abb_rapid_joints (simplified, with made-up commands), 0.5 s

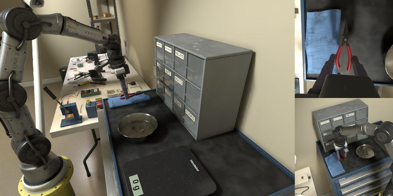R joints -31 1 21 93 -5 60 34, 349 191 76, 12 -1 -99, -1 -100 0, 39. Camera 248 -502 435, 25 84 -49, 95 -31 -5
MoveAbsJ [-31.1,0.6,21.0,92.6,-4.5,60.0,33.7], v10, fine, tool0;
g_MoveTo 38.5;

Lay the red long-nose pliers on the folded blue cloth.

MoveAbsJ [-39.5,5.9,19.9,87.1,-5.2,61.8,41.7], v150, fine, tool0;
g_MoveTo 28.5;
